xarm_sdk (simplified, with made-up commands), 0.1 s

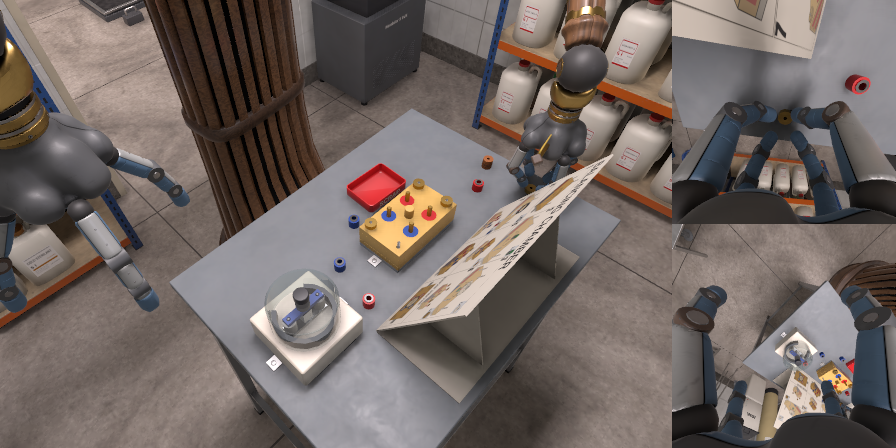R 412 -627 372, 0 0 -100, 10 99 0, 195, tips 0 -110 179, 109 0 179, 0 109 179, -109 0 179. L 711 150 46, 0 0 -100, -65 -76 0, 36, tips 0 27 179, 28 0 179, 0 -28 179, -27 0 179. Base. Camera 868 -687 816, -43 46 -78, 76 65 -5
right.set_servo_cartesian([412.2, -627.4, 372.4, -180.0, 0.0, 174.1])
right.set_gripper_position(850)
right.move_thumb(0.0, -109.6, 178.9)
right.move_index(109.4, 0.0, 179.0)
right.move_middle(0.0, 109.4, 179.0)
right.move_ring(-109.4, 0.0, 179.0)
left.set_servo_cartesian([710.8, 149.9, 46.4, -179.9, 0.2, -40.5])
left.set_gripper_position(156)
left.move_thumb(0.0, 27.4, 178.5)
left.move_index(28.1, 0.1, 178.6)
left.move_middle(-0.5, -28.1, 178.9)
left.move_ring(-27.5, 0.2, 178.8)
base.move(0.0, 0.0, 0.0)

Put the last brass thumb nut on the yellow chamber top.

right.set_servo_cartesian([412.2, -627.8, 372.2, -180.0, 0.0, 174.1])
left.set_servo_cartesian([710.4, 149.9, 43.5, -179.8, 0.2, -40.6])
left.move_thumb(0.0, 28.2, 178.7)
left.move_index(27.4, -0.3, 178.1)
left.move_middle(-0.9, -27.9, 178.0)
left.move_ring(-27.8, 0.6, 178.0)
base.move(0.0, 0.2, 0.0)
